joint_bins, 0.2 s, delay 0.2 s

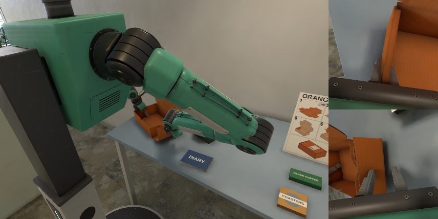R joints 35 43 -88 116 6 -50 117, 428 -83 77, 48 39 -79, -26 -79 -55, 36. L joints 17 34 -41 91 32 -61 11, 573 239 20, 36 -15 -92, -40 -92 -1, 9. Torso joints 810. Base. Camera -272 -607 712, 68 55 -49, 59 -80 -8

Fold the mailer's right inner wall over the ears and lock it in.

132 115 128 120 126 124 130 149 128 128 128 128 128 128 128 0 128 128 128 128
